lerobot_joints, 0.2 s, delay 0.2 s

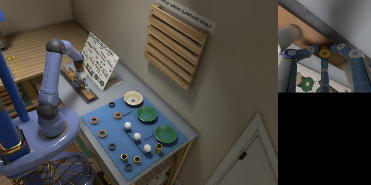R joints -44 31 -1 110 1 39 -59, 380 297 49, 0 0 -100, -19 98 0, 32, tips 0 -24 146, 21 12 146, -21 12 147. Torso joints 517. Base. Camera -52 -881 1200, 46 54 -70, 81 -58 8
{"j1.pos": -43.9, "j2.pos": 30.7, "j3.pos": -1.3, "j4.pos": 110.0, "j5.pos": 0.9, "j6.pos": 39.2, "j7.pos": -58.6, "grip.pos": 23, "thumb_x.pos": 0.0, "thumb_y.pos": -23.9, "thumb_z.pos": 146.3, "index_x.pos": 20.8, "index_y.pos": 11.6, "index_z.pos": 146.4, "middle_x.pos": -20.9, "middle_y.pos": 12.5, "middle_z.pos": 146.7, "t1.pos": 516.9, "forward.pos": 0.0, "left.pos": 0.0, "turn_left.pos": 0.0}

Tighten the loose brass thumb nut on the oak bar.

{"j1.pos": -32.4, "j2.pos": 31.2, "j3.pos": 13.0, "j4.pos": 109.9, "j5.pos": -10.6, "j6.pos": 39.8, "j7.pos": -105.0, "grip.pos": 22, "thumb_x.pos": 0.0, "thumb_y.pos": -23.5, "thumb_z.pos": 146.3, "index_x.pos": 20.4, "index_y.pos": 11.4, "index_z.pos": 146.2, "middle_x.pos": -19.9, "middle_y.pos": 11.5, "middle_z.pos": 146.6, "t1.pos": 516.4, "forward.pos": 0.0, "left.pos": 0.0, "turn_left.pos": 0.0}
